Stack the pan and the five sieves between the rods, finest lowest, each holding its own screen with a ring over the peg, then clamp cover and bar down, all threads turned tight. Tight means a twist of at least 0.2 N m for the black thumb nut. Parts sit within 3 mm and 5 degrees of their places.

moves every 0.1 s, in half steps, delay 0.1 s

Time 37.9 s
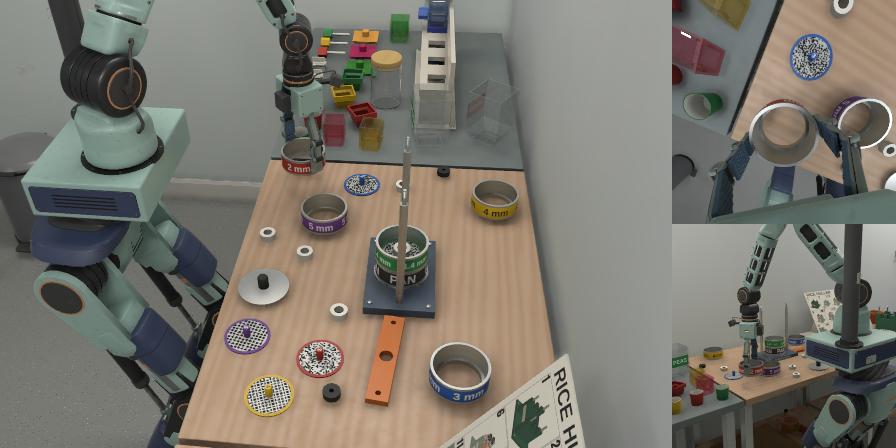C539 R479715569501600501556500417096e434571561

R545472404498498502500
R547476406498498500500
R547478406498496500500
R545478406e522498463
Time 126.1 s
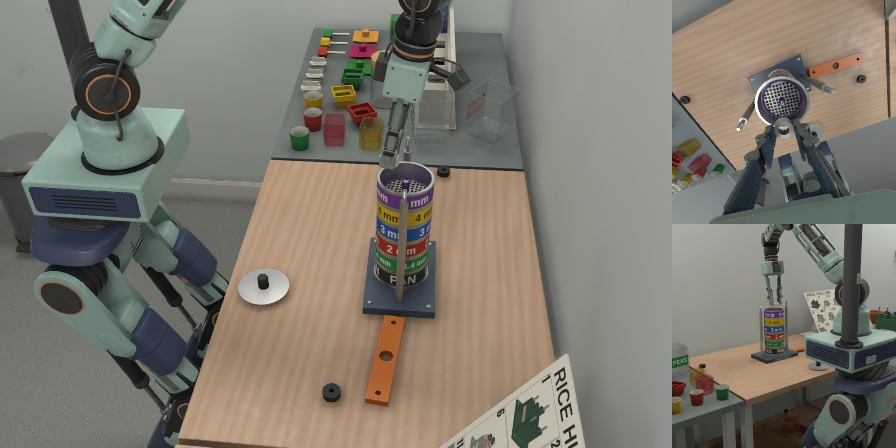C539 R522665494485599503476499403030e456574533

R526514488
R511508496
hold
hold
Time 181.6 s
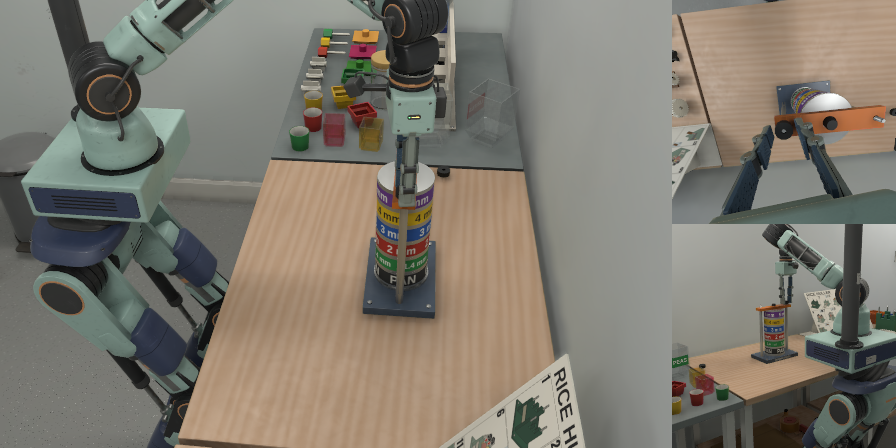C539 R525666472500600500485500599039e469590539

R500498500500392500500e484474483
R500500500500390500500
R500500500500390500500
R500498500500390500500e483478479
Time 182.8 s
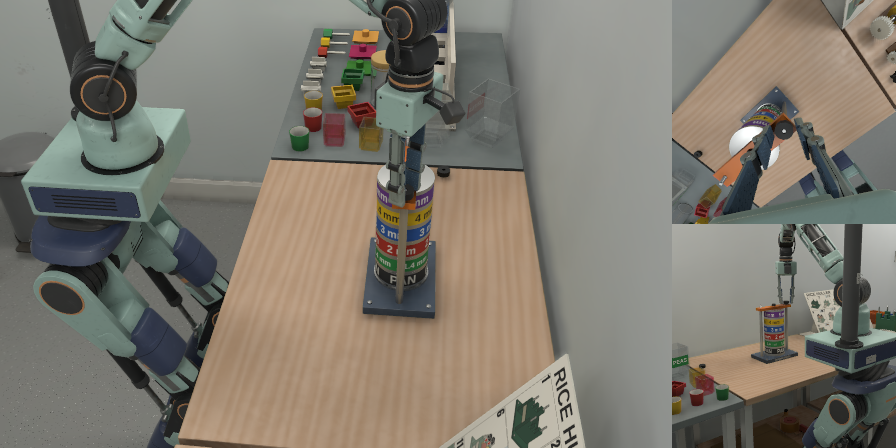C539 R525666472500600500454500411039e457574524

R500500500500390500500
R500498500500390500500
R500498498500390500500
R500500500500390500500
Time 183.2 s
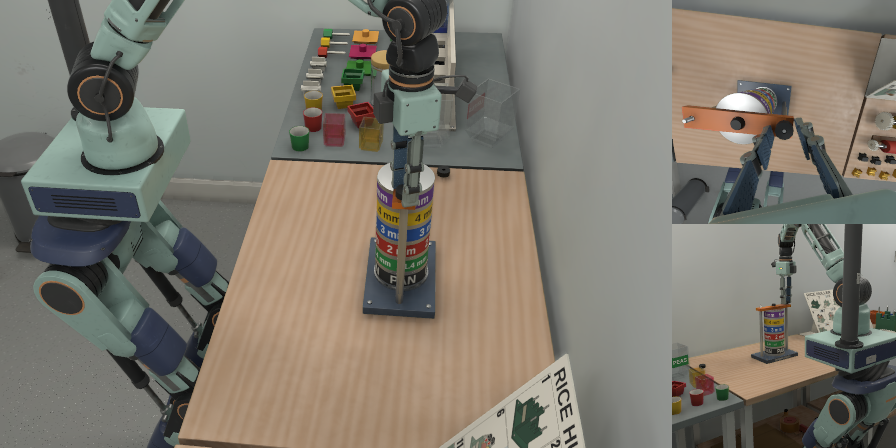C539 R525666472500600500535500406039e455571519

R500500500500392500500e489494482
R500500500500392500500
R500500500500392500500
R500500500500392500500
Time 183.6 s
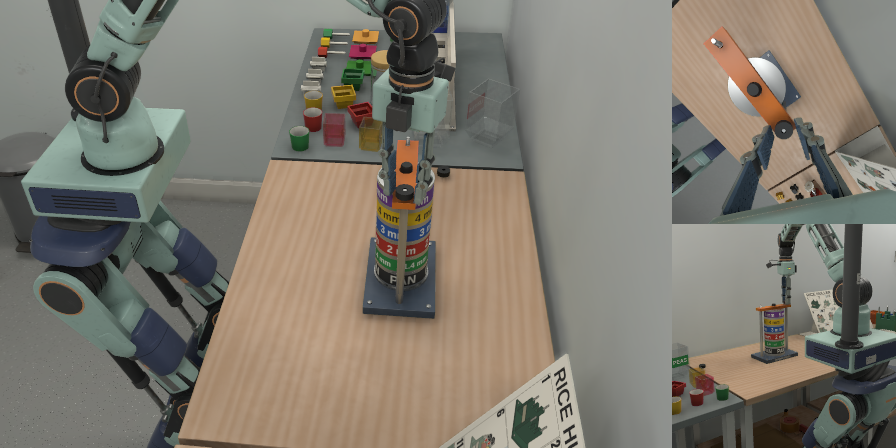C539 R525666472500600500593500464039e452570514

R500500500500398500500
R500500500502436500500
R500500500502478500500
R500500500500496500500
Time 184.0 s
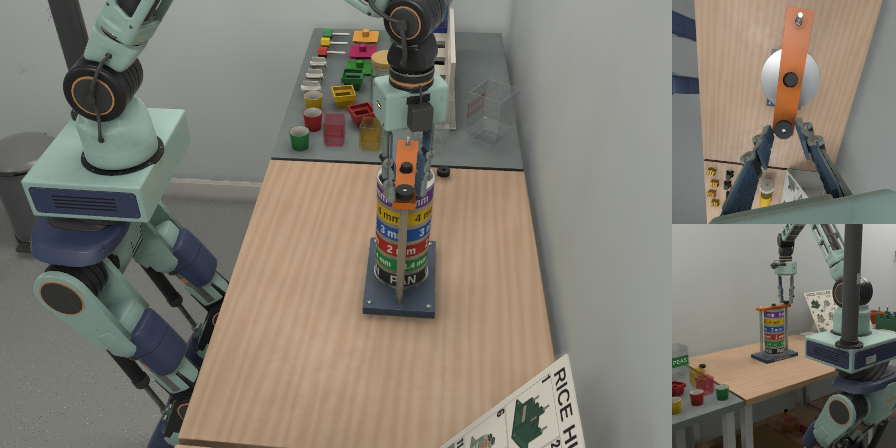C539 R525666472500600500595500530039e450569509

R500500502500500500461
hold
hold
hold
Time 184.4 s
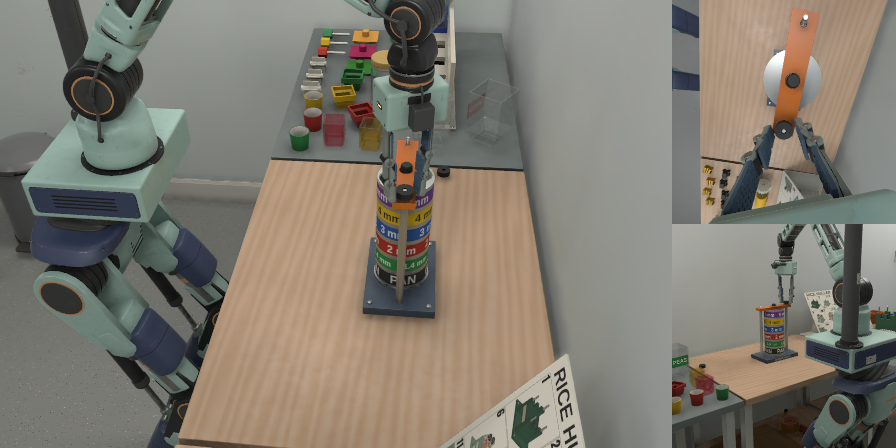C539 R525666472500600500595500532033e450569509

hold
hold
R500500500500508500500e503500509
R500500500500544500500e505500517
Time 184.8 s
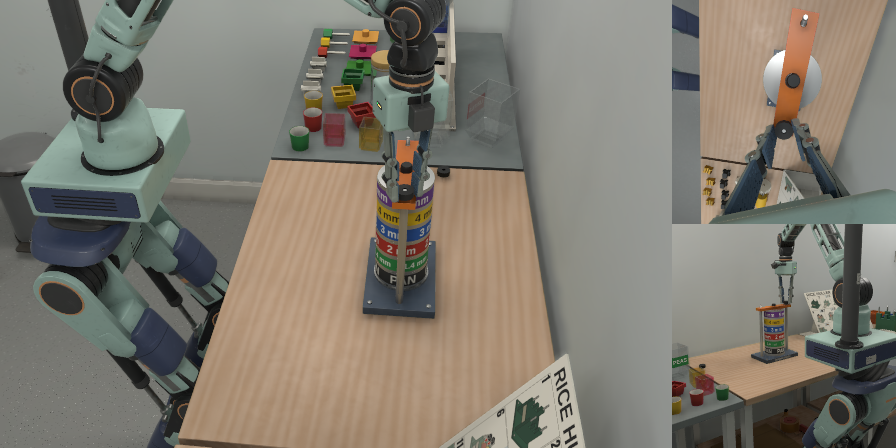C539 R525666472500600500595500532029e450569509

R500500500500584500500
R500500500500602500500
R500500500498606500500
R500500500498604500500
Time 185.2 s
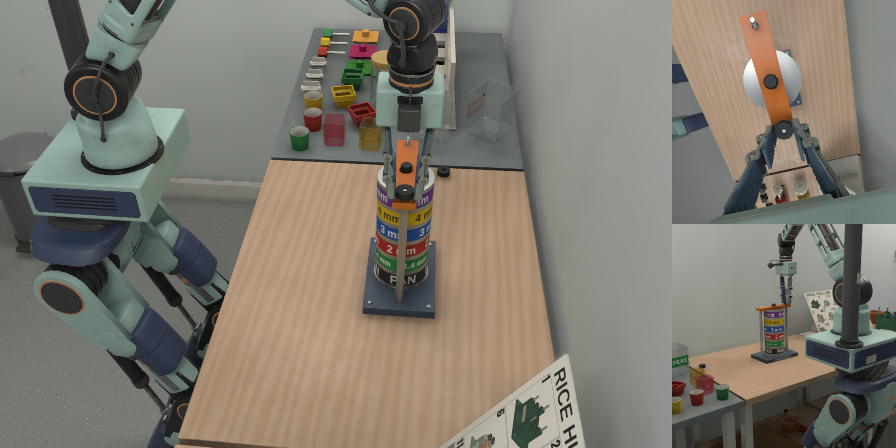C539 R525666472500600500598500479029e452569513

R500500500500604500500e510510526
R500500500500604500500
R500500500500606500500
R500500500500604500500
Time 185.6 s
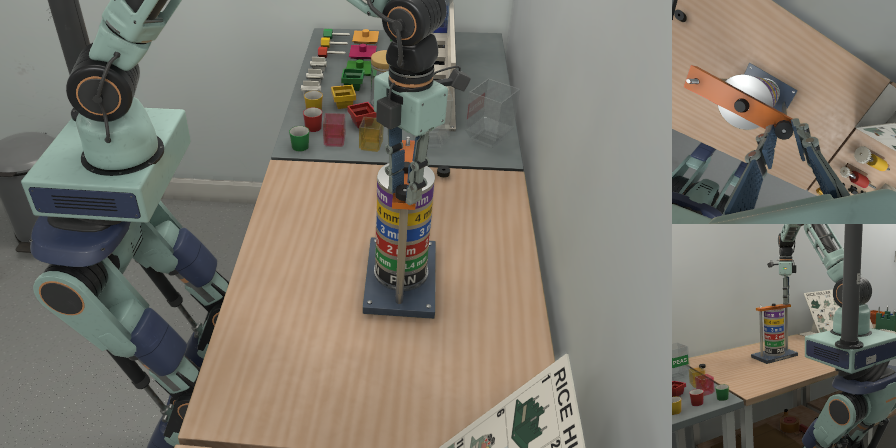C539 R525666472500600500553500415029e454571517

R500500500500604500500e514512526
R500500500500606500500
R500500500500606500500
R500500500500606502500
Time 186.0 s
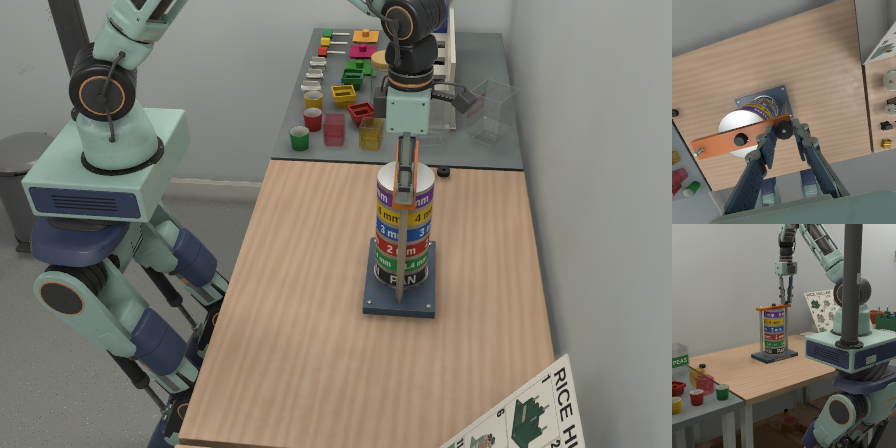C539 R525666472501600500477500403029e456573523

R500500500500606502500e518518527
R500500500500604500500
R500500500500598500500
R500500500500564500500
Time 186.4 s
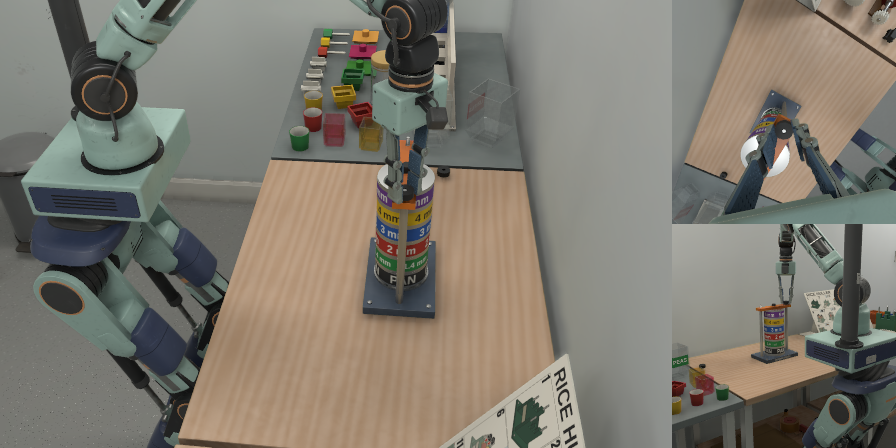C539 R525666472500600500415500447028e460576528

R500500500498526500500
hold
hold
R500500500502536500500e511514510
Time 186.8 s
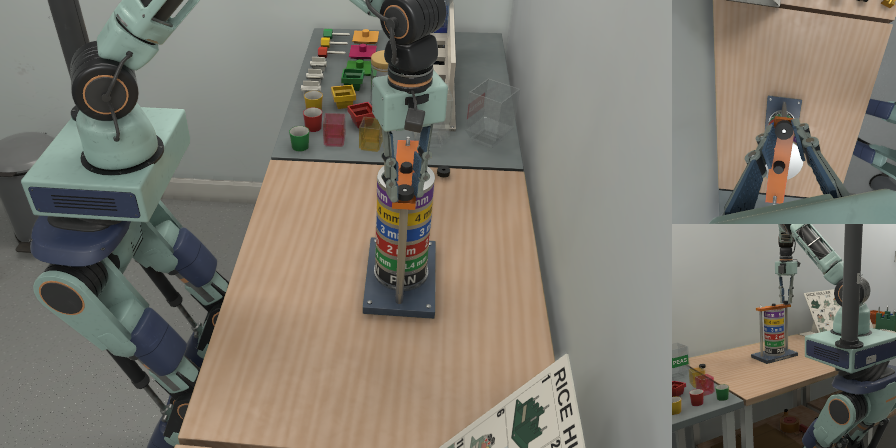C539 R525666472501600499404501473029e460578530

R500500500502570500500
R500500500500582502500
R500500500500574502500
R500500500500546500500
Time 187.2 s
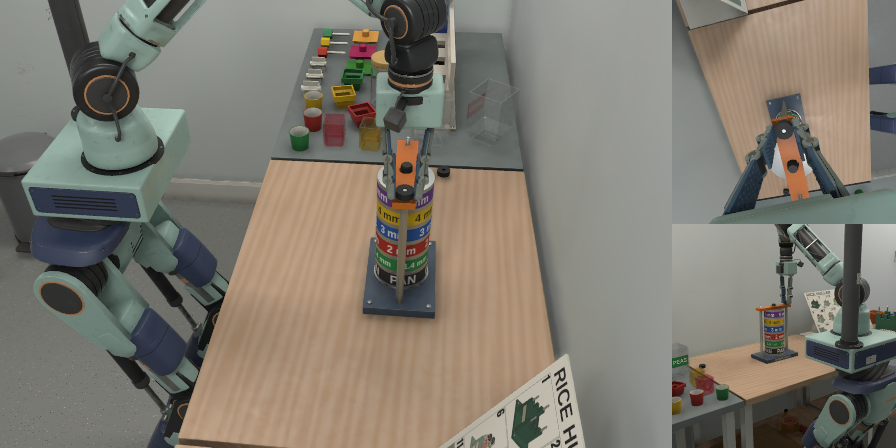C539 R525666472500600500401500514028e463581532

hold
R500500500500506500500
hold
hold
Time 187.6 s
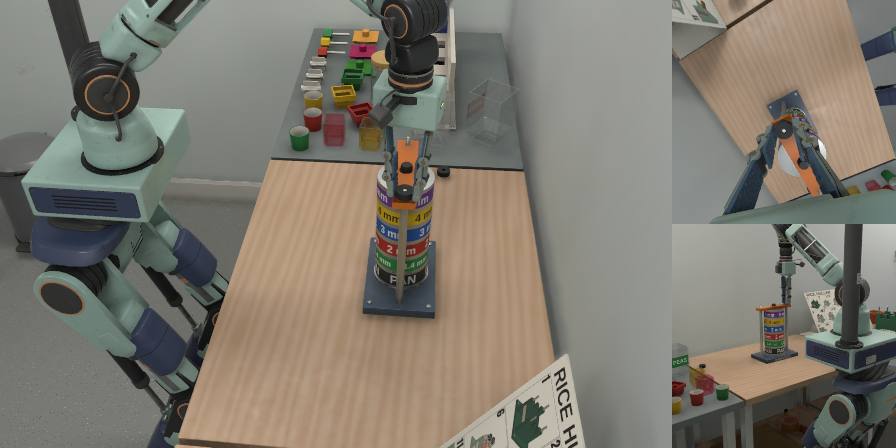C539 R525666472500600500405500532028e464582533

R500500500500536500500
R500500500500570500500e515522519
R500500500500584500500
R502502502500578500500
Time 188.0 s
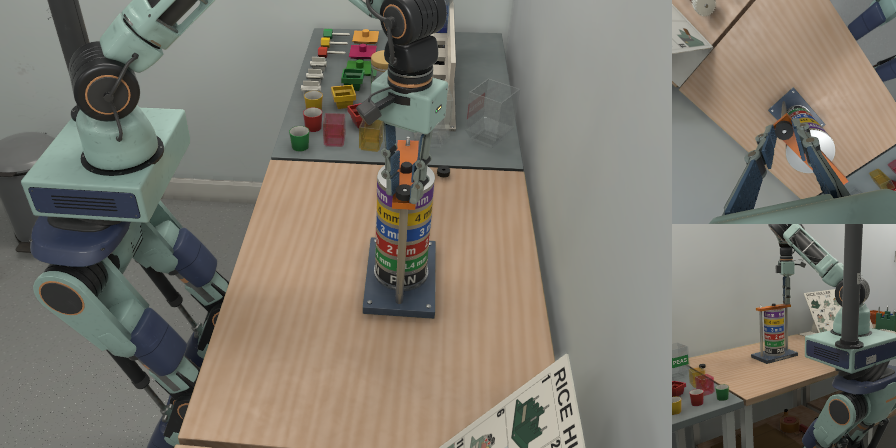C539 R525666472500600500421500561029e465584535

R500502500500550500500
hold
hold
hold
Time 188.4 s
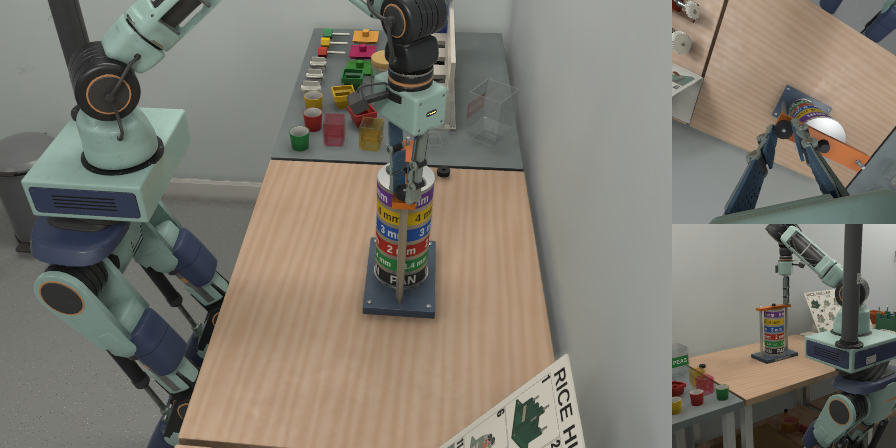C539 R525666472501600500442501581027e467586537

R500500500500502500512
hold
hold
hold
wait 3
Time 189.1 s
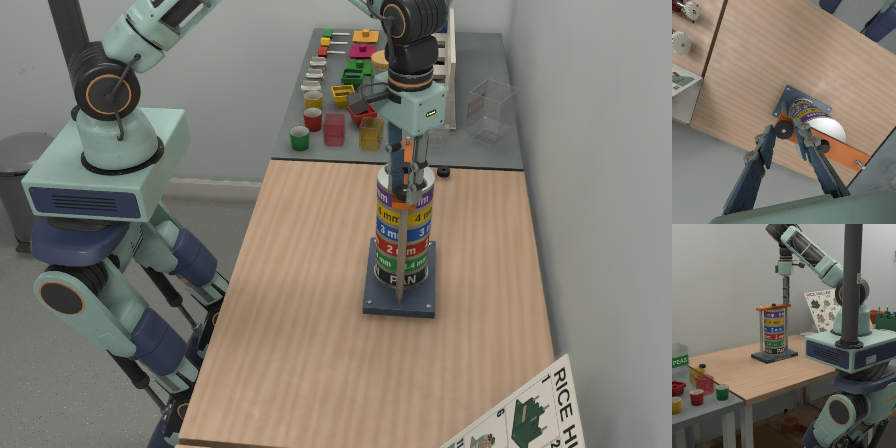C539 R525666472501600500442501582038e467586537

hold
R500488500500498500500
R500466500500494500500
R504450513500484500505
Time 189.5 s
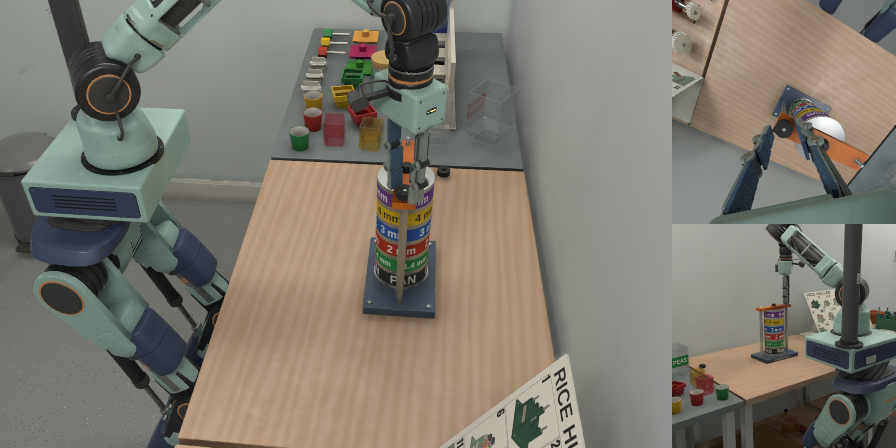C539 R525664472501600500441501581039e466586537

R509452532500472500500
R518466555500464500500
R523482574500462502500e486494528
R527496585500462502500e488500537
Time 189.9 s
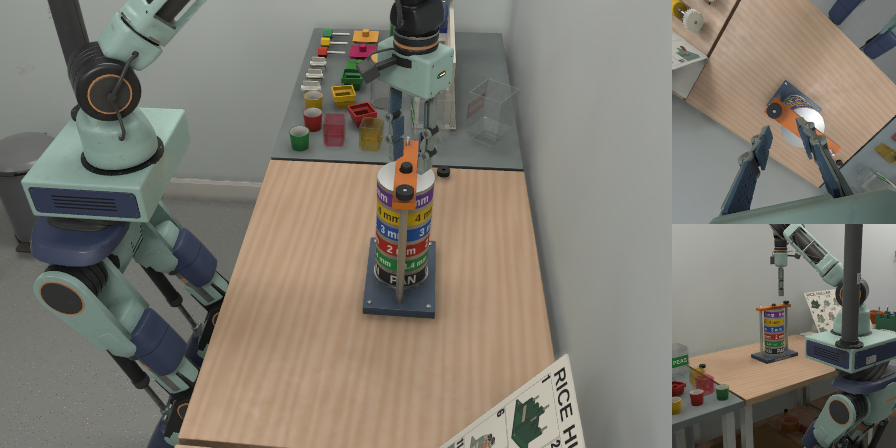C539 R528655481501600500425501566044e462582538

R528508591500462500500e488502537
R529512598502462500500
R531514600502464500500
R531514598500464500500
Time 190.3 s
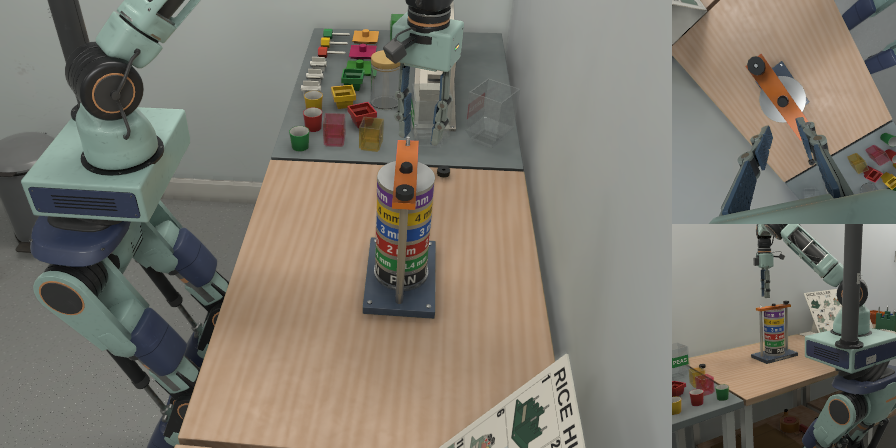C539 R534657502500600500409500542044e459582546

R531514598500462500500
R532512596500462498500e500514528
R532512596502462498500e502518529
R529514600502462500500
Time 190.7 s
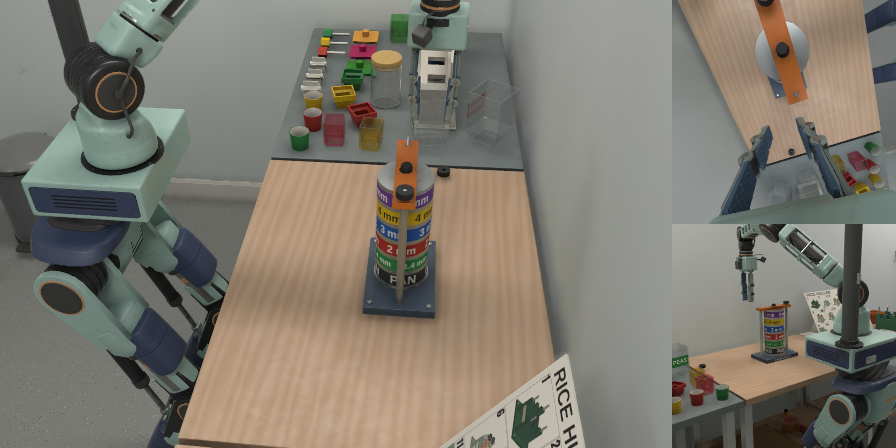C539 R541660523500600499401500514044e458584553

R529514598500464500500
R531514598500464500500
R531512598502462498500
R532514594502462498500
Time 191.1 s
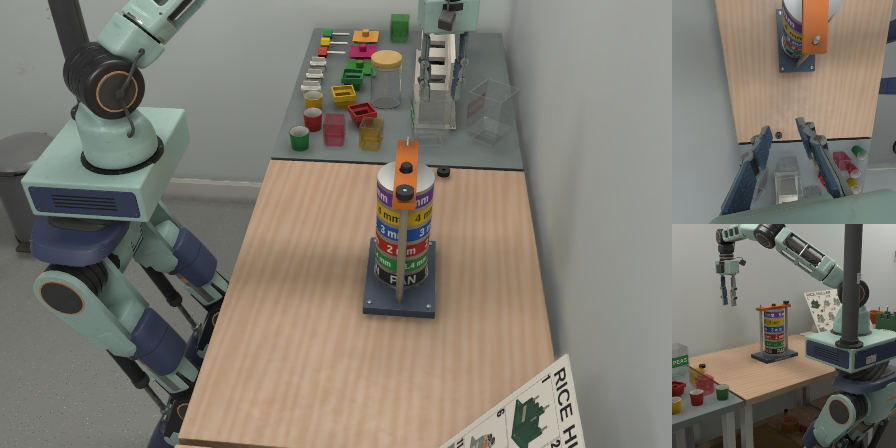C539 R548663546500600499401499485044e460590558

R530516592502464500500
R529524587502462500500e525550510
R525534577500462498500
R521544564500462498500
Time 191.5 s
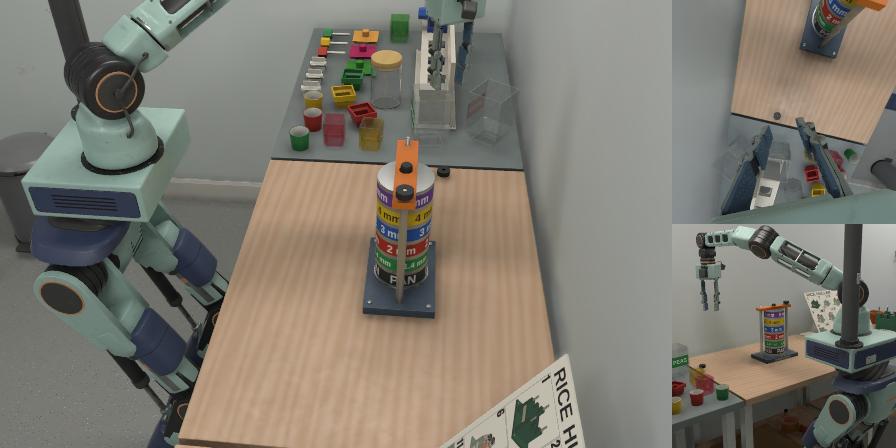C539 R554667565500600499410499457044e466599560

R516554551502462498500
R515568537502462500500
R510580526502464500500
R506590515502464498500
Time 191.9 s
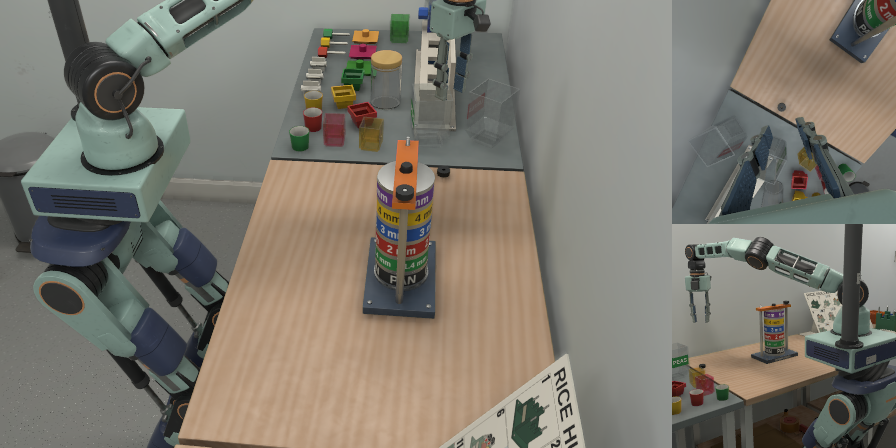C539 R557681576500600499426499433044e470609561

R501596508500462498500
R499600504500462500500
R500604500500462500500
R502598498502464498500e506542511
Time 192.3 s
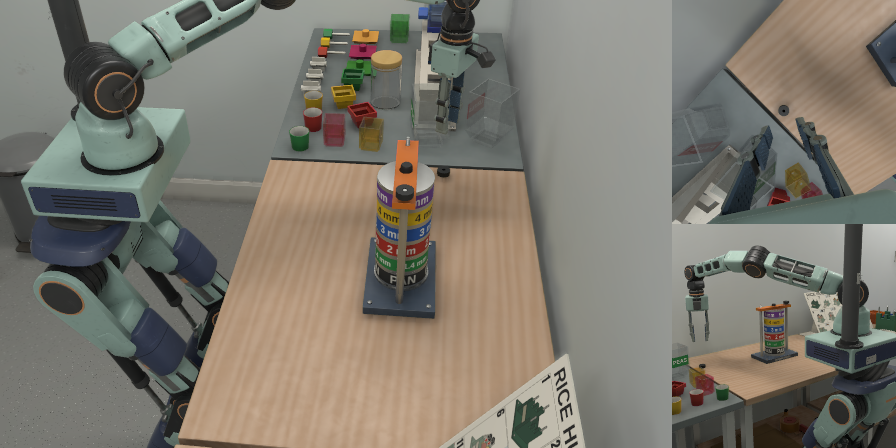C539 R557702577500600500448500415044e472616564

R500588500502468498500e507542509
R500574500500474500500
R500552500500482500500
R500530500500488498500
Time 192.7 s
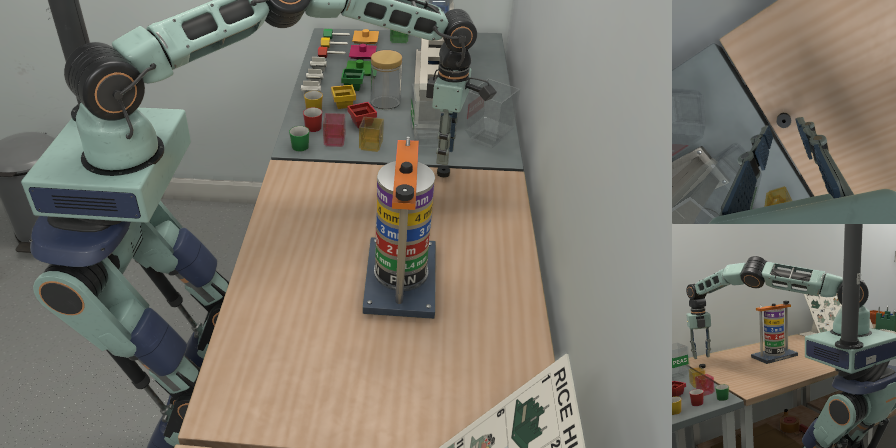C539 R557721577499600500468500405044e474626565

R500510500
hold
hold
R500518500
